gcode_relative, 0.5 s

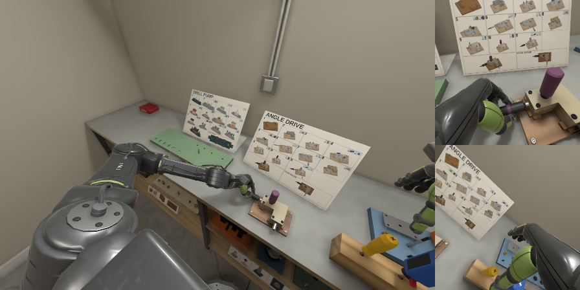R 457 -192 314, 0 0 -100, 100 0 0, 96, tips 15 -12 123, 21 106 124, 4 106 125, -13 107 122, -28 104 102. L 462 130 31, 4 -54 -84, -100 -7 0, 7, tips 16 -31 124, 17 -60 125, 6 -45 63, -10 -43 56, -22 -42 51. Base. Head 36 40. Camera 92 49 607, 62 45 -64, 58 -81 0

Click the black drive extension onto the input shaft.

T1 G91 G1 X0.0 Y0.5 Z0.1
T2 G91 G1 X0.3 Y-0.3 Z-0.3 A0.0 B0.0 C0.0 S20.0
T2 M100 (thumb) -3.7 34.5 9.2
T2 M100 (index) -4.8 -34.8 10.6
T2 M100 (middle) 0.0 2.1 3.0
T2 M100 (ring) 0.1 1.3 2.1
T2 M100 (little) 0.4 1.1 1.4
M100 (base) 0.0 0.2 0.1
